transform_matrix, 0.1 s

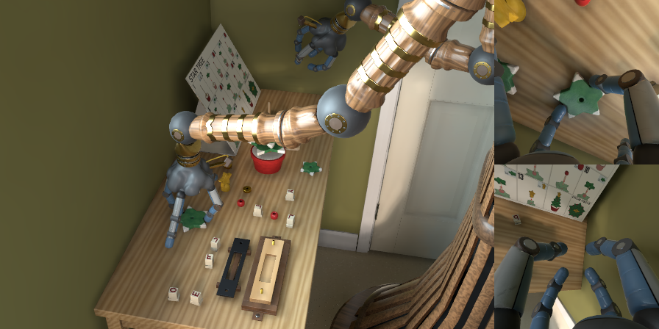R 597 -417 223, 60 -20 -78, -31 -95 1, 51, tips 0 -35 179, 35 0 179, 0 35 179, -35 0 179. L 679 226 18, 0 0 -100, -100 -7 0, 64, tips 0 42 179, 146 0 157, 0 -42 179, -144 0 160. Base. Camera 69 1177 1034, 34 -72 -60, -91 -42 0
right matrix: 0.737 -0.315 0.598 0.597 -0.240 -0.949 -0.203 -0.417 0.632 0.006 -0.775 0.223; gripper: 0.051; thumb: 0.000 -0.035 0.179; index: 0.035 0.000 0.179; middle: 0.000 0.035 0.179; ring: -0.035 0.000 0.179
left matrix: 0.074 -0.997 -0.001 0.679 -0.997 -0.074 -0.003 0.226 0.003 0.002 -1.000 0.018; gripper: 0.064; thumb: 0.000 0.042 0.179; index: 0.146 0.000 0.157; middle: 0.000 -0.042 0.179; ring: -0.144 0.000 0.160
base: 0.000 0.000 0.000

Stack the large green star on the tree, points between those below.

right matrix: 0.737 -0.315 0.598 0.597 -0.241 -0.949 -0.202 -0.417 0.631 0.005 -0.776 0.223; thumb: 0.000 -0.036 0.179; index: 0.035 0.000 0.178; middle: 0.000 0.036 0.179
left matrix: 0.074 -0.997 0.000 0.678 -0.997 -0.074 -0.003 0.226 0.003 0.001 -1.000 0.016; thumb: 0.000 0.040 0.179; index: 0.147 0.000 0.157; middle: 0.000 -0.040 0.178; ring: -0.146 0.000 0.157
